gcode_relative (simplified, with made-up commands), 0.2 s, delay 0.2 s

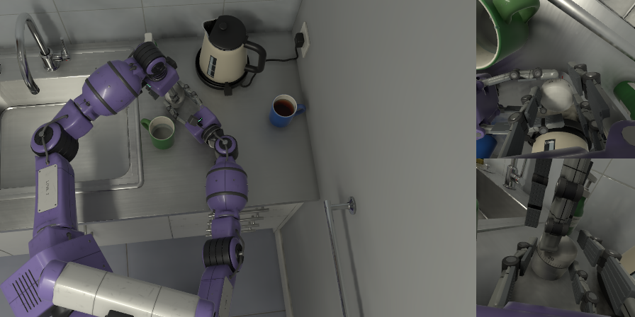R 698 373 46, 20 96 -20, 96 -16 21, 60. L 679 393 75, 12 -11 -99, 4 99 -10, 49. Camera 181 -110 1621, 29 13 -95, 61 -78 8

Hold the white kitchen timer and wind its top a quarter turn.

T1 G91 G1 X0.0 Y0.0 Z0.0 A0.0 B0.0 C0.0 S50.3
T2 G91 G1 X0.8 Y3.4 Z0.0 A0.3 B0.1 C-7.9 S46.3
